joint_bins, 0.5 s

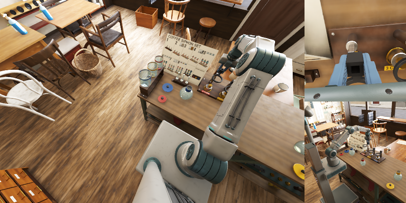R joints -2 55 0 59 -1 65 2, 730 23 932, 1 -1 -100, 1 -100 1, 24. Torso joints 529. Base. Camera -22 183 1520, 39 23 -89, 52 -86 0

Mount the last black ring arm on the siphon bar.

126 137 128 131 128 116 130 0 128 128 128 128
